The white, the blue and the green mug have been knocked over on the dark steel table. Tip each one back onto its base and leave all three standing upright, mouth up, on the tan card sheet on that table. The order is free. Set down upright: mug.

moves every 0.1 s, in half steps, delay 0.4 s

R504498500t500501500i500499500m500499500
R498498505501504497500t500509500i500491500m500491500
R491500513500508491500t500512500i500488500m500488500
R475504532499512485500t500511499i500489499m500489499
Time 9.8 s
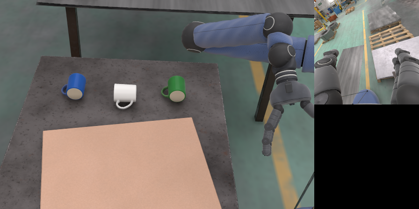C543 R602719445510549414409541512152t500408677i515590678m485590678e547734595

R456508552499518480500t500508499i500490499m500490499
R448508563498518477500t500506500i500491500m500491500
R449508560498518477500t500506500i500495500m500495500
R451510555498516477500t500503500i500499500m500499500
R453510549499514479500t500503502i500493501m500493501
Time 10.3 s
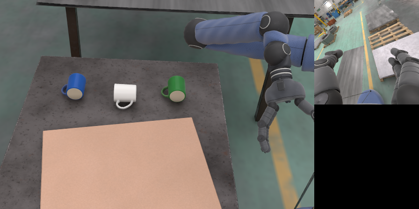C543 R597720450508549413414548519132t500422677i515576678m485576678e549735603

R455508550499514480500t500499500i500498500m500498500
R456510552501514479500t500503500i500497500m500497500
R452510556500514478500t500514500i500491500m500491500e607408608
R447512561499514476500t500502500i500499500m500499500e610408596
R441512566499516474500t500497499i500504500m500504500e608414581
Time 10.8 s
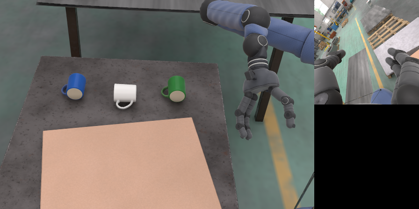C543 R582723465505546411430565530117t500428678i515567679m485567679e568729636

R437516572500516471500t500494499e601424567
R433516577500518471500e592436553
R432518579502518472500e578452542
R432518579502516472500e564462531
R431518578502516472500e552472524
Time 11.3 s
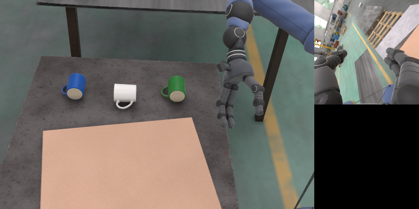C543 R569726479503546411449577538110t500432677i515565679m485565679e592709660

R431518578503516474500e540482519
R433518577504516476500
R433518577506516475500
R434520576506516475500
R433520577507514477500
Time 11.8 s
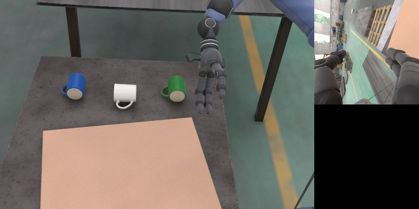C543 R547732503502546411480587545115t500430677i515568678m485568678e611696671

R431520578506514480500
R431520578506516480500
R433520577507516479500e494496496
R433520577508514480500e485498492
R432520575508514480500
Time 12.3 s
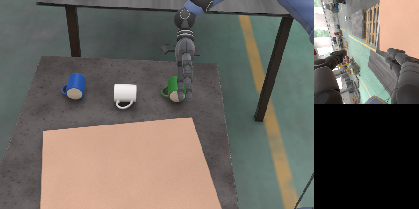C543 R528738524500550413507586550115t500430677i515568678m485568678e616693673

R431520573509516482500
R431522573510516484500
R432522575510516484500
R432522575508516485500
R431522573509516487500e462498476
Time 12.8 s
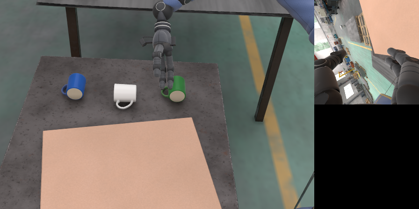C543 R508745545499555416530580552115t500430677i515568678m485568678e615691671

R430524571511518486500e456502472
R432524570511518486500
R433522568510518489500
R437522563511516490500
R445520557509514491500
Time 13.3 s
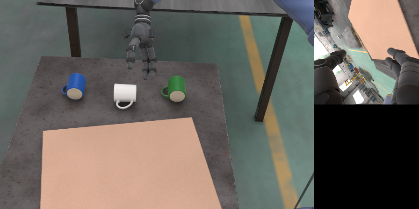C543 R488752565496561421549570552115t500430677i515568678m485568678e607688666

R449520551510514493500
R452518548508516494500
R455516546508516494500
R456516543508514494500
R458516542509514496500
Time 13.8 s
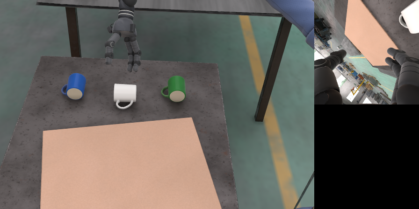C543 R471759583493568427564559549115t500430677i515568678m485568678e597687658

R457518540509514496500
R459516540507516497500
R459518540506516495500
R458520542508518494500e460502459
R456522541508520494500e459500456
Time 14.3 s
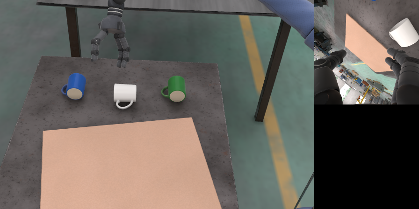C543 R457765595488574433574552544115t500430677i515568678m485568678e588685650

R456520541509520496500e463502460
R456522541509522496500e460510457
R458524538508524494500e460516459
R459526535507526492500e460522459
R460526532507528492500e461526461
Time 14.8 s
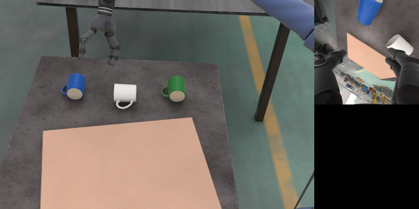C543 R444772607483579440583544535115t500430677i515568678m485568678e579684641

R464526526507530492500e461528461
R474522515506528490500e463532465
R483518506505526491500
R491516500503520492500
R496510497501512493500
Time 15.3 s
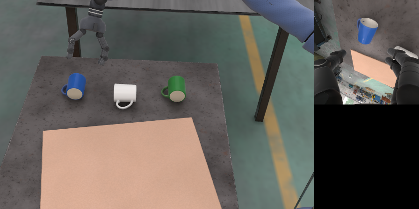C543 R432780617478584451592534518115t500430677i515568678m485568678e571685630

R501504497501506497500
hold
hold
R507494497500500500500
hold
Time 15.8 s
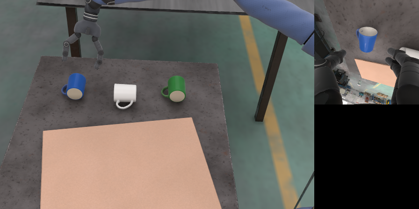C543 R427785619478587457597526502115t500430677i515568678m485568678e565688624

Rt500506500i500498500m500498500
R504510503500502500500t500507500i500496500m500496500
R500528504
R494550496500504500500t500502500i500496500m500496500
R489564486501504502500i500496500m500496500
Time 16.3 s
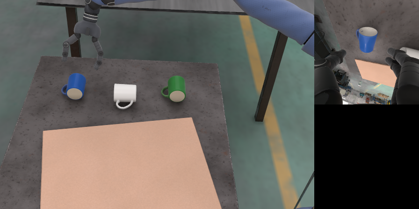C543 R427785619477588457597526501115t500430677i515568678m485568678e565688623

R487566477501504502500t500501500i500496500m500496500
R490558474t500502500i500496500m500496500
R494548474t500503500i500496500m500496500
R495540476t500503500i500496500m500496500
R498530481t500503500i500495500m500495500
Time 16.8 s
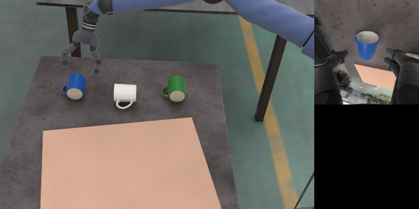C543 R424796618477588458597525499104t500437677i515563678m485563678e562695621

R500520487t500503500i500495500m500495500
R503508492t500503500i500495500m500495500
Rt500503500i500495500m500495500
Rt500503500i500495500m500495500
Rt500503500i500495500m500495500
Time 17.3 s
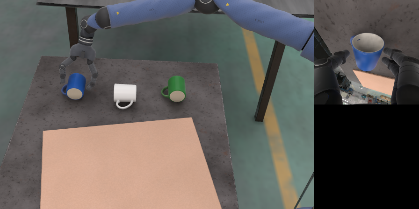C543 R420810612476588458597525498093t500441677i515556678m485556678e558704617

R507494497t500505500i500495500m500495500
Rt500505500i500501500m500495500
Rt500505500i500502500m500495500
Rt500505500i500502500m500500499
Rt500505500m500501500
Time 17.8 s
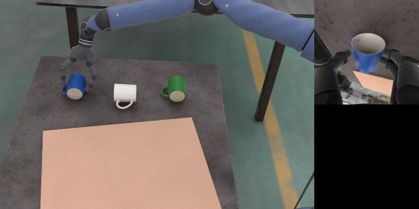C543 R420812612476588458597526498082t500445677i515549678m485549678e557706617

Ri500497500m500496500
Rt500515498i500487499m500485499
Rt500526495i500479497m500476496
Rt500530493i500477496m500474495
R511490499t500533492i500476496m500472494
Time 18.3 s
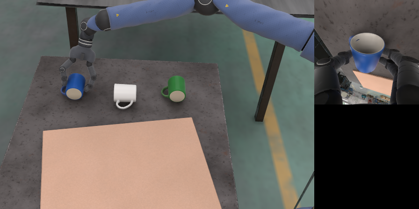C543 R420812611476588458597526498075t500451677i515550678m485548678e557706617

R513488498
R512486497
hold
hold
hold
R507476497501498502500
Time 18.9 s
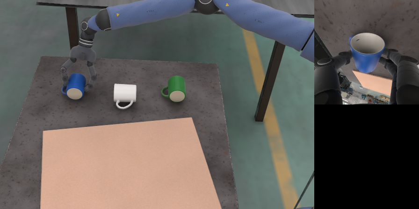C543 R420812612476588458597525498070t500454677i515546678m485545678e558705618

R507460492502498504500
R508450480508494507500
R509450473515488513500e504468494
R510452464519482517500e508466498
R510460462522480518500e506464495
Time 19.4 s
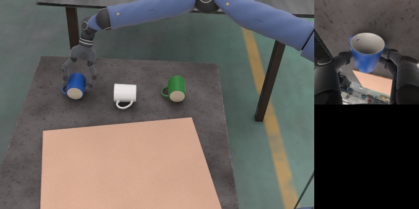C543 R421811611476588459597526498070t500454677i515546678m485545678e558703618

R511464457525480519500e507460492
R511468455525480519500e506462490
R512468447525480519500
R513470443523480520500
R512472437523478520500
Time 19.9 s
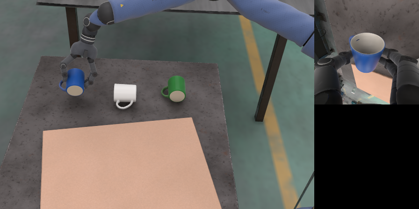C543 R421800605470589466593535512070t500454677i515546678m485545678e563690620

R514478436523478520500
R513478434523480520500
R512480432523480520500
R513484430523480520500
R512488428523480520500
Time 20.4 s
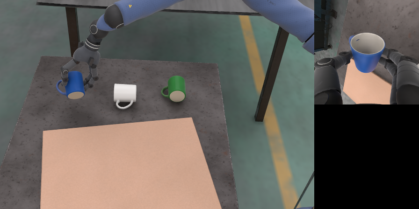C543 R423793590458588481579547541070t500454677i515546678m485545678e567675618

R512488428523478520500
R514490427523478520500
R515494429523480520500
R513496430524480522500
R512498432524478522500
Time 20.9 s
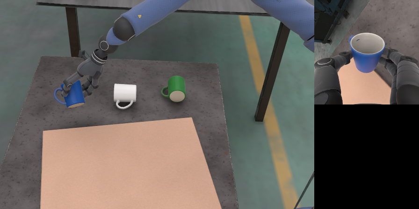C543 R425790572444582490560548565070t500454677i515546678m485545678e567663608

R513500434523478520500
R513504434523480520500
R512506437523480520500
R511508439523478520500e477524467
R510510446523478520500e475536485
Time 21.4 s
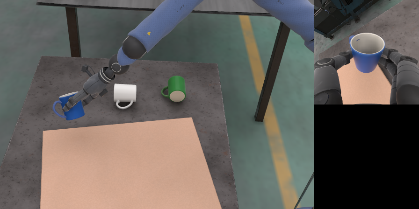C543 R427789553430572496536540584070t500454677i515546678m485545678e565656593

R509514454523480520500e475544499
R510514455521480521500e474544492
R510518462521480521500e475536476
R508516465520480519500e476536478
R507518472517484516500e477544498
